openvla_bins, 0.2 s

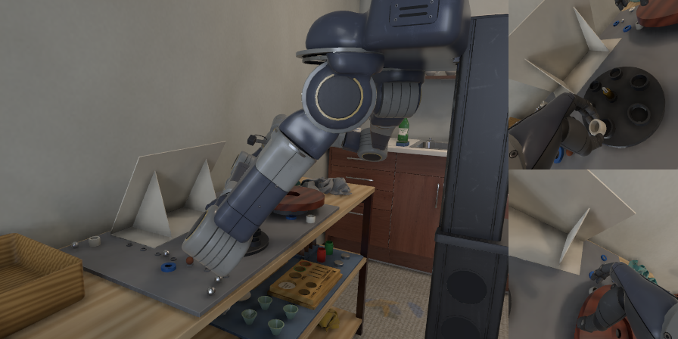R 4 48 1328, -1 98 20, -62 -16 77, 74, tips 15 2 125, 23 91 125, 6 92 125, -10 40 66, -21 39 60. L -75 179 1028, -1 98 20, 62 16 -77, 24, tips 15 -26 124, 24 -65 125, 6 -65 125, -10 -42 56, -22 -42 51. Base. Camera 455, 1 -98 -20

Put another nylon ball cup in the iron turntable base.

128 128 128 128 128 128 198 128 128 128 128 128 128 128 128 128 128 128 128 128 128 128 131 129 132 128 128 128 25 128 128 128 128 128 128 128 128 128 128 128 128 128 128 128 128 128 128
